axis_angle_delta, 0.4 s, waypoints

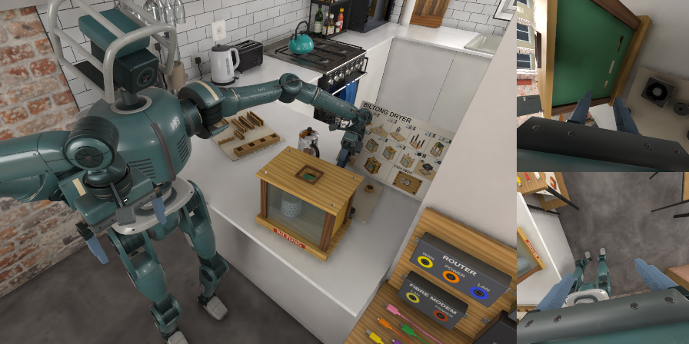R 357 -207 439, 0 0 -100, 0 -100 0, 110. L 397 534 172, 14 -77 -62, -11 61 -79, 39. Base. Camera 774 -313 899, -52 56 -65, 73 68 0

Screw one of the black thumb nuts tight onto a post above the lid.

right position: 0.0 0.0 0.0
left position: 1.7 1.8 -2.8; rotation: 0.73 0.27 0.63 25.5
base: 0.0 0.0 0.0
